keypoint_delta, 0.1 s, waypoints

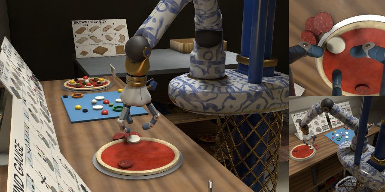R -35 398 1041, -6 99 14, 41 16 -90, 49, tips 0 -33 133, 28 16 133, -28 16 134. Base. Camera 459, 0 27 96, 100 1 0

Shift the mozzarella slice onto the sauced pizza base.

R500501502501500497497500506t500500500i500500500m500500499 B500500500
